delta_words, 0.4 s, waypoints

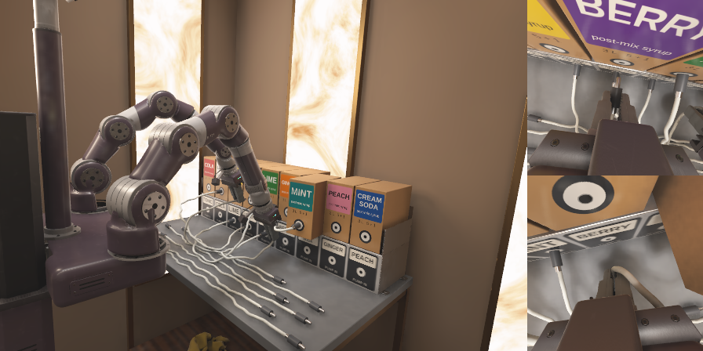R 56 400 1075, 32 90 28, 67 -1 -75, 7. L -87 305 1235, 29 91 29, 70 0 -71, 16. Base. Camera 488, 1 16 99, 100 -5 0

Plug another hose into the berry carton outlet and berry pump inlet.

R right 6 down 31 away 6 tipaway 0 close 2 L right 5 down 9 away 4 tipaway 0 close 16 B500500500
